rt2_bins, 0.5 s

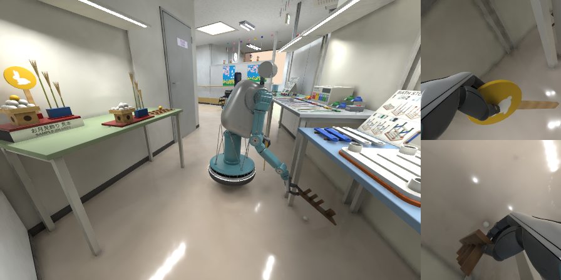R 470 -424 257, 92 -23 -33, -33 2 -94, 7, tips 15 37 124, 21 59 125, 4 60 125. L 383 191 346, 4 -4 -100, -98 18 -5, 3, tips 15 -37 124, 23 -55 125, 3 -55 126. Base. Camera -131 -1367 1036, -6 93 -37, 100 6 -1

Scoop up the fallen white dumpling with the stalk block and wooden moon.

0 150 114 129 128 128 128 255 128 128 128 128 128 128 128 128 128 128 128 128 128 128 128 255 128 128 128 128 128 128 128 128 128 128 128 128
